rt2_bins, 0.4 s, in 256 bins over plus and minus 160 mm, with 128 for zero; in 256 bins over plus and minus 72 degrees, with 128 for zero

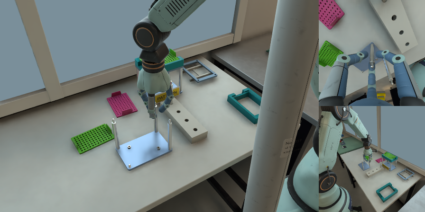R 323 299 102, 1 0 -100, -81 -58 -1, 23, tips 0 -19 146, 17 10 147, -17 10 147. Base. Camera -291 432 634, 75 -18 -64, -25 -97 -2

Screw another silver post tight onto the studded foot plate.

0 128 128 128 128 128 128 233 128 131 129 124 126 128 132 126 129 128 128 128
